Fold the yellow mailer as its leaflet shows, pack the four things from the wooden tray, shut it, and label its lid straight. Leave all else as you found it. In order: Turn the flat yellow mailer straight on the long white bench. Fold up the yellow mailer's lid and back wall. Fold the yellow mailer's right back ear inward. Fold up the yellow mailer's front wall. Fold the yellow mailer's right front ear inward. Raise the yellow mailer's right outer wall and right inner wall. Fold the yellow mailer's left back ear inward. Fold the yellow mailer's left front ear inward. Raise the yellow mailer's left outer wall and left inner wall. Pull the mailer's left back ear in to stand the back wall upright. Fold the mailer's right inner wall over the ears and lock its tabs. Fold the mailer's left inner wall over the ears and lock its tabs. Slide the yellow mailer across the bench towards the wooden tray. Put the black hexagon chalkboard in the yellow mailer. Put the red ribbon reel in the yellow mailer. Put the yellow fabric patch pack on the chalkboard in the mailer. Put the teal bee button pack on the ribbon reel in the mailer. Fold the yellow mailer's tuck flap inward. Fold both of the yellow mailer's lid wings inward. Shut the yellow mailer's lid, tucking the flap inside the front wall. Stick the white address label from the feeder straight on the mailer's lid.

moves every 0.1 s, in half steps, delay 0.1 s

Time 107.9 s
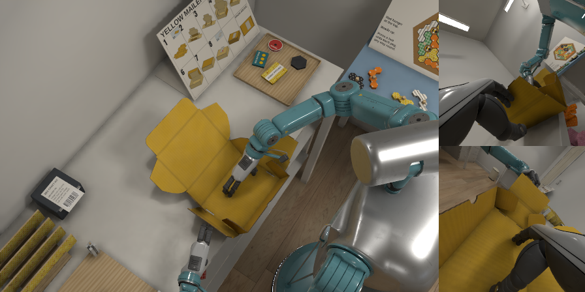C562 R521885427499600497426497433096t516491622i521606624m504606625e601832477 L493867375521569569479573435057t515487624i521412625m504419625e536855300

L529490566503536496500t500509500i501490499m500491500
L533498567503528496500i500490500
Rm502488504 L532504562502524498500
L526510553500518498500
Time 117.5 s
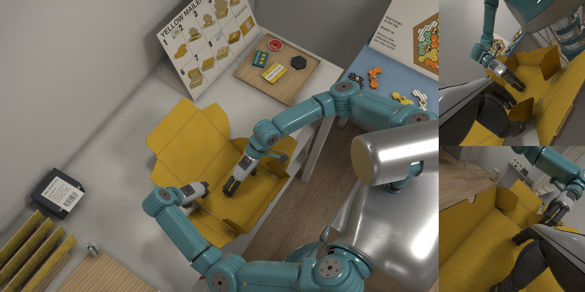C562 R521885427499600497426497433096t516491622i521606624m504606625e601832477 L483873406504599514422512438034t515478624i521429625m504428625e507833337

Lt500496500i500504500m500504500
Li500504500m500504500
Lt500496500i500504500m500504500
Lt500496500i500504500m500504500
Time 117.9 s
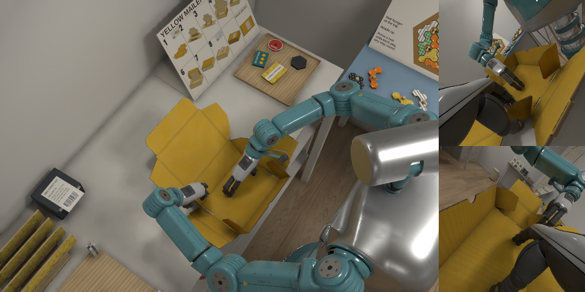C562 R521885427499600497426497433096t516491622i521606624m504606625e601832477 L483873406504599514422512438025t515474624i521434625m504433625e507833337

Lt500496500i500504500m500504500
Lt500496500i500504500m500504500
Lt500496500i500504500m500504500
Lt500496500i500505500m500504500
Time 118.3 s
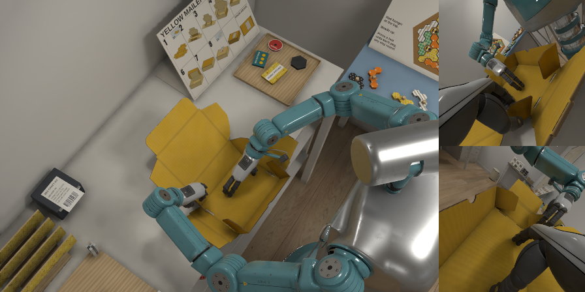C562 R521885427499600497426497433096t516491622i521606624m504606625e601832477 L483873406504599513422512438016t515469624i521439625m504438625e507833337

Lt500496500i500505500m500504500
Rm503489504 Lt500496500i500505500m500504500
Lt500496500i500505500m500504500
Lt500496500i500505500m500504500
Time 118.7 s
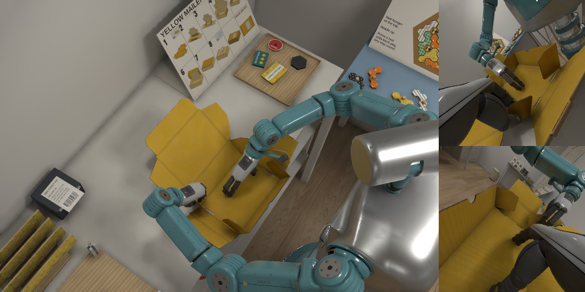C562 R521885427498600497426497433096t516492622i521606624m504606625e602832477 L483873406504599513422512438006t516464624i521445625m504443625e507833337

Lt500496500i500504500m500504500
Lt499500500i500501500m500504501
L498504502t500492498i500506498m500501500
Rm502490502 Lt502477490i499516492m500505496
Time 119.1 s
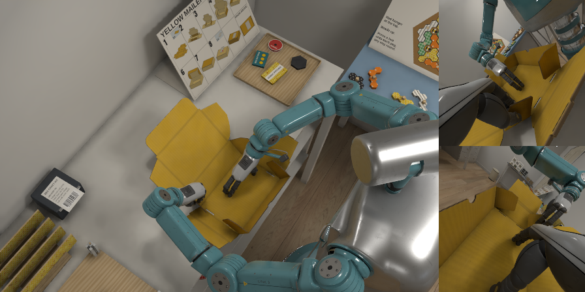C562 R521885427498600497426497433096t516492622i521606624m505606626e602832478 L483873406504599513422512438001t515463625i521447626m504447626e507833337

L498506502t505463480i497525486m501509493
L500506500500498500500t505461477i495527485m501510494
L507502497500494500500t504461477
L516502491502490500500i495527485
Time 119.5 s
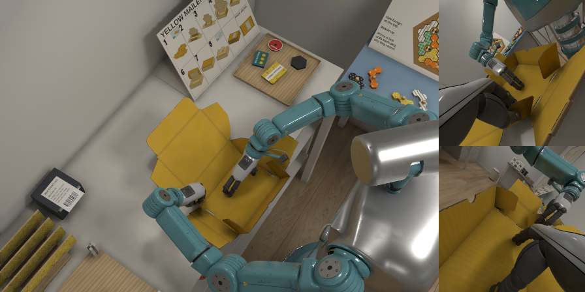C562 R521885427498600497426497433096t516492622i521606624m504606625e601832477 L483873406504599514423512437000t516460624i522448625m505449623e508834336

L529506485507486507500i496528484
Rm501490503 L536510478514482515500
L541516476521482522500
L538520478524484526500
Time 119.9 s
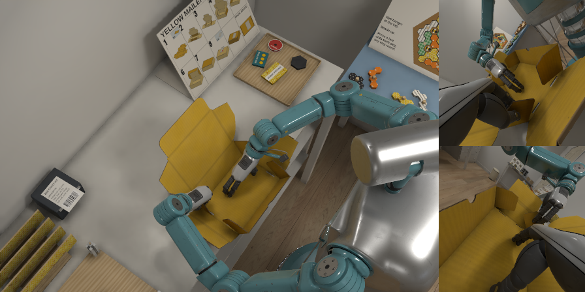C562 R521885427498600497426497433096t516492622i521606624m504606625e601832477 L489874403494598521430511430000t515459623i522448626m506448624e514843320

L531520483523488522500
L524518488517492517500
L514516492509496508500
R513532504 L507514497502498500500t508464479
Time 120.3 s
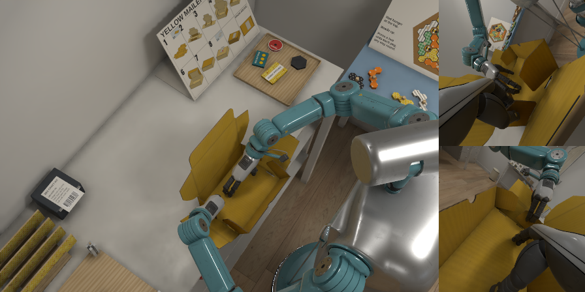C562 R521885427498600497426497433096t516492622i521606624m504606625e601832477 L494876401476591535434511426000t514459623i522448626m506447624e522849308

R511506504504494489500 L502512498
R511474506499488492500m502489503
R507430507496482497500t500497501
R504394511493480505500t500501503i500496501m500497499
